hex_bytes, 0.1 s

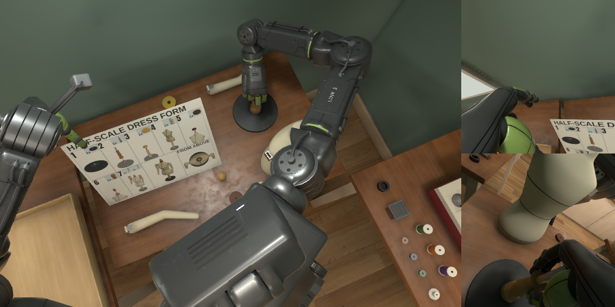R 78 970 458, 0 100 -1, 14 -1 -99, 18, tips 14 29 124, 24 62 125, 6 63 124, -10 40 64, -21 40 58. L -363 618 221, 0 100 0, 79 0 -61, 96, tips 15 12 123, 23 -106 124, 6 -106 125, -10 -40 66, -21 -39 59. Base. Camera 1109, -1 97 26, 100 1 0

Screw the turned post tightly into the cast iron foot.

8048027FC8087F6AB9F6F80A8107F67FD7F47FC8008008008008007F2800800800800800800800800800000800800800800800800800800800800800800800800800800800800
